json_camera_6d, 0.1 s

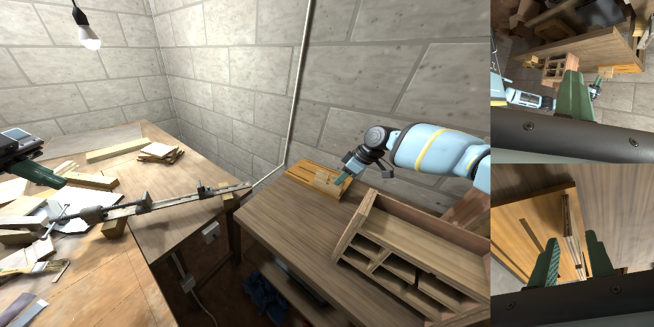R 366 63 639, -22 66 71, -70 41 -59, 32. L -385 38 334, 77 55 33, 6 -57 82, 0. Base. Head -1 35. Camera 1327, 0 -82 -57
{"right": {"position": [0.366, 0.063, 0.639], "rotation": [0.683, 0.627, -0.374, -0.697, 0.407, -0.591], "gripper": 0.032}, "left": {"position": [-0.385, 0.038, 0.334], "rotation": [-0.636, 0.610, 0.472, 0.060, -0.571, 0.819], "gripper": 0.000}, "base": [0.000, 0.000, 0.000], "head": [-0.020, 0.603]}

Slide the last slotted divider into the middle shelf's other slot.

{"right": {"position": [0.367, 0.063, 0.639], "rotation": [0.683, 0.627, -0.375, -0.697, 0.407, -0.591], "gripper": 0.000}, "left": {"position": [-0.384, 0.038, 0.334], "rotation": [-0.636, 0.610, 0.472, 0.060, -0.571, 0.819], "gripper": 0.000}, "base": [0.000, 0.000, 0.000], "head": [-0.019, 0.603]}
